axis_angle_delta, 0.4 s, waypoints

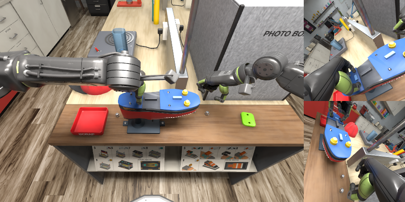R 490 -227 952, 2 2 -100, 64 77 3, 23, tips 16 21 107, 16 75 108, 6 43 75, -10 40 66, -21 39 59. L 445 40 1005, 3 0 -100, -100 0 -3, 19, tips 15 -24 124, 15 -71 126, 6 -44 74, -10 -40 66, -21 -39 60. Base. Head 0 50. Camera 99 -2 1393, 64 0 -77, 0 -100 0

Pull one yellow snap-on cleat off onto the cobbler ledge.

right position: -0.7 4.5 4.6; rotation: -0.04 0.03 1.00 14.5; gripper: 2.0; thumb: 0.0 0.2 0.0; index: 0.0 -0.3 -0.1; middle: 0.0 0.0 -0.2; ring: 0.0 0.0 0.0; little: 0.0 -0.1 -0.1
left position: 0.0 0.0 -0.2; rotation: 0.04 -0.10 -0.99 0.5; gripper: 2.0; thumb: 0.1 0.2 0.0; index: 0.0 -0.1 -0.1; middle: 0.0 0.0 0.1; ring: 0.0 0.0 0.0; little: 0.0 0.0 0.0
base: 0.0 0.0 0.0
